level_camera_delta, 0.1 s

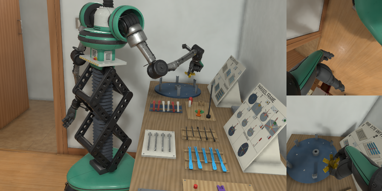R 338 490 1898, -29 94 18, 57 2 82, 16, tips 15 25 124, 15 68 125, 6 44 65, -10 41 58, -21 40 52. L -556 938 1981, -60 51 -62, 1 -76 -65, 96, tips 15 12 123, 21 -106 124, 4 -106 125, -13 -107 122, -28 -104 102. Base. Camera 1426, 1 33 94, 100 -4 0

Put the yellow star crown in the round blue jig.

R478509558500500500485t501512497i502488497m500500498r500500500l500501499 Lt500500500 B500500500
